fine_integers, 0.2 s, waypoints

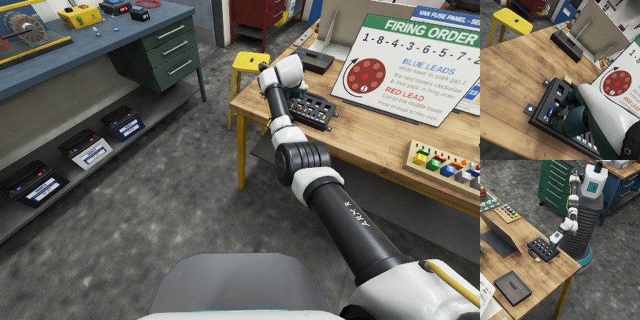R 739 -207 49, 3 -2 -100, 83 -55 4, 4, tips 15 34 124, 16 61 125, 7 45 63, -10 43 56, -22 41 51. Base. Camera 103 -3 530, 59 -1 -81, -1 -100 0
73883,-20746,4875,27407,14688,298,384,1511,3408,12352,1572,6115,12530,684,4469,6313,-1020,4324,5555,-2175,4140,5101,0,0,0

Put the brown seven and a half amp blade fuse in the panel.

73858,-20723,4716,27408,14698,292,0,1411,3408,12352,1572,6015,12530,682,4477,6315,-1050,4274,5574,-2114,4097,5135,1,1,-1
